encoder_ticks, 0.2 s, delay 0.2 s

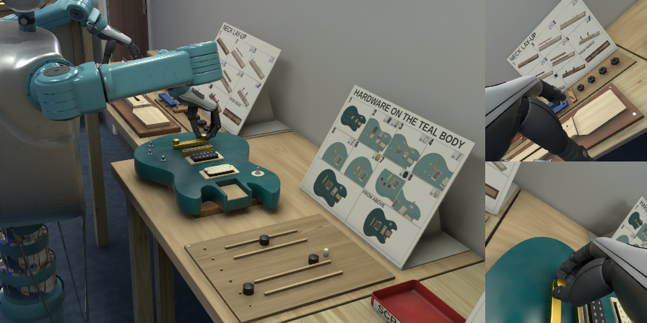R joints 106 13 -107 104 62 -94 125, 500 -57 945, 1 0 -100, 85 -52 1, 11, tips 14 34 125, 24 59 126, 6 60 125. L joints 51 77 -25 137 68 -87 51, 420 318 1048, 0 0 -100, -100 0 0, 96, tips 15 12 123, 21 -106 124, 4 -106 125. Torso joints 287. Base. Camera -293 -1509 1612, 49 77 -41, 85 -53 1
3254,2197,829,3231,2758,979,3465,11,14,34,125,24,59,126,6,60,125,2629,2926,1769,3605,2819,1059,2626,96,15,12,123,21,-106,124,4,-106,125,287,0,0,2048

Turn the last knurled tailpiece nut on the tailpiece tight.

3282,2317,796,3333,2665,1211,3166,21,14,27,124,24,66,125,6,66,125,2628,2927,1770,3604,2819,1060,2626,96,15,12,123,21,-106,124,4,-106,125,286,0,0,2048
